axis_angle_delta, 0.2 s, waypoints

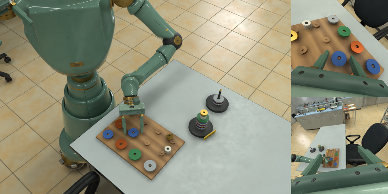R 411 -130 580, 59 65 -48, 75 -66 4, 110. L 449 209 34, 73 -6 -68, -8 -100 1, 64. Base. Camera 1210 119 1106, -66 12 -74, 19 98 0

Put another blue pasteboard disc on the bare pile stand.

right position: 0.0 0.0 0.0
left position: 0.1 0.0 0.0; gripper: 2.4
base: 0.0 0.0 0.0
